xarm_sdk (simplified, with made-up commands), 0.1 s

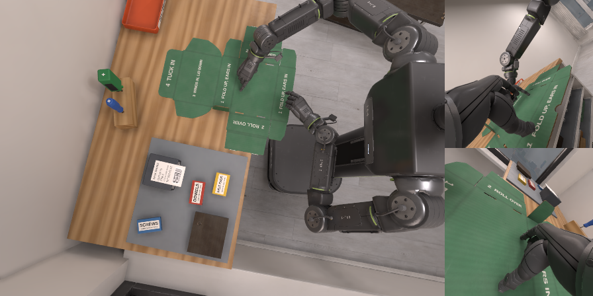R 463 -254 834, 0 0 -100, 52 85 0, 60, tips 13 -10 103, 13 87 104, 5 37 63, -8 33 56, -18 33 50. L 295 -159 887, 37 -44 -82, -52 63 -58, 40, tips 13 -4 104, 13 -76 105, 5 -37 63, -8 -34 55, -18 -32 50. Base. Camera 564 171 1865, -1 -13 -99, -100 -6 2
right.set_servo_cartesian([463.3, -254.5, 834.0, 179.9, -0.1, 148.7])
right.set_gripper_position(629)
right.move_thumb(12.7, -10.2, 103.1)
right.move_index(13.2, 87.3, 104.5)
right.move_middle(5.2, 36.8, 62.5)
right.move_ring(-8.5, 33.4, 55.8)
right.move_little(-17.6, 33.0, 50.2)
left.set_servo_cartesian([294.6, -158.9, 887.2, -144.6, 0.1, -140.3])
left.set_gripper_position(422)
left.move_thumb(13.2, -3.5, 103.9)
left.move_index(12.7, -75.7, 105.1)
left.move_middle(5.1, -36.6, 62.9)
left.move_ring(-8.3, -33.8, 55.2)
left.move_little(-18.0, -32.4, 50.1)
base.move(0.0, 0.0, 0.0)

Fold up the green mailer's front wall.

right.set_servo_cartesian([462.6, -254.4, 820.5, 179.9, 0.2, 148.8])
right.set_gripper_position(634)
right.move_thumb(12.8, -10.3, 103.1)
right.move_index(13.2, 88.0, 103.7)
right.move_ring(-8.5, 33.5, 55.7)
right.move_little(-17.2, 33.0, 50.1)
left.set_servo_cartesian([268.6, -168.5, 849.2, -142.2, 0.2, -139.3])
left.set_gripper_position(423)
left.move_thumb(13.5, -4.0, 103.8)
left.move_index(12.8, -75.8, 104.8)
left.move_middle(5.3, -36.6, 63.2)
left.move_ring(-9.1, -33.8, 55.7)
left.move_little(-17.9, -32.3, 50.1)
base.move(-0.1, -0.2, 0.0)
